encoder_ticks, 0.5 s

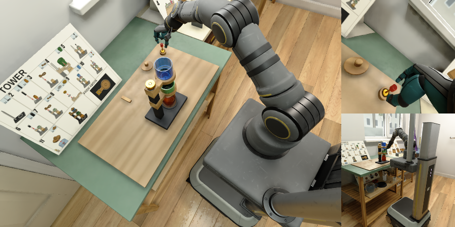R joints 13 55 -12 70 53 30 -56, 642 -148 834, 0 8 -100, 100 0 0, 22, tips 13 15 104, 13 63 106, 5 36 63. Torso joints 524. Base. Camera 137 320 1486, 33 -29 -90, -77 -64 -8
2191,2678,1906,2842,2653,2391,1409,22,13,15,104,13,63,106,5,36,63,524,0,0,2048

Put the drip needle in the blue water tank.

2193,2677,1908,2843,2655,2388,1405,13,13,20,104,13,56,106,5,36,63,524,0,0,2048
